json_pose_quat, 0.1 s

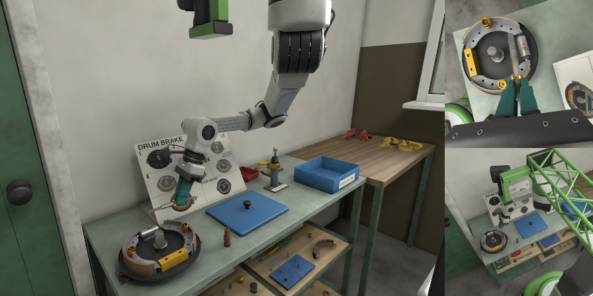R 564 228 936, 3 41 -91, 100 -9 0, 12. Base. Camera -78 554 1313, 76 -59 -29, -62 -78 -3
{"arm": {"position": [0.564, 0.228, 0.936], "rotation": [0.144, -0.721, -0.659, -0.155], "gripper": 0.012}, "base": [0.000, 0.000, 0.000]}

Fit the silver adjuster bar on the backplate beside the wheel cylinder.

{"arm": {"position": [0.556, 0.280, 0.917], "rotation": [0.153, -0.688, -0.693, -0.152], "gripper": 0.000}}
